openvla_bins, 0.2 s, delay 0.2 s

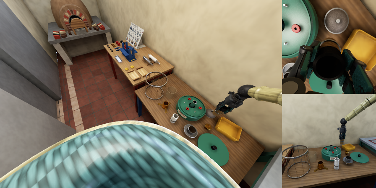R 675 123 781, 0 61 79, 85 43 -32, 46. Base. Camera 1621, 0 -61 -79

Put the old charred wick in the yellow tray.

157 152 127 128 128 128 86 128 128 128
